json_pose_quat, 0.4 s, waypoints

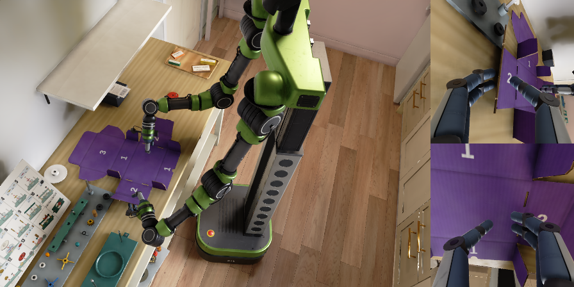R 521 -21 911, 2 0 -100, 0 -100 0, 30, tips 0 -25 146, 12 23 147, -12 23 147. L 549 279 908, 56 -63 -53, -9 -69 72, 24, tips 0 22 145, 12 -20 147, -12 -20 147. Base. Camera 286 1043 2434, -5 -59 -80, -99 -4 9
{"right": {"position": [0.521, -0.021, 0.911], "rotation": [0.000, 1.000, 0.002, 0.009], "gripper": 0.030, "thumb": [0.000, -0.025, 0.146], "index": [0.012, 0.023, 0.147], "middle": [-0.012, 0.023, 0.147]}, "left": {"position": [0.549, 0.279, 0.908], "rotation": [0.385, 0.873, 0.074, 0.290], "gripper": 0.024, "thumb": [0.000, 0.022, 0.145], "index": [0.012, -0.020, 0.147], "middle": [-0.012, -0.020, 0.147]}, "base": [0.000, 0.000, 0.000]}

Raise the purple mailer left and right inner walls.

{"right": {"position": [0.513, -0.040, 0.979], "rotation": [-0.061, 0.998, 0.001, 0.019], "thumb": [0.000, -0.024, 0.146]}, "left": {"position": [0.552, 0.284, 0.905], "rotation": [0.405, 0.869, 0.055, 0.278], "gripper": 0.012, "thumb": [0.000, 0.016, 0.145], "index": [0.012, -0.013, 0.146], "middle": [-0.012, -0.013, 0.146]}}
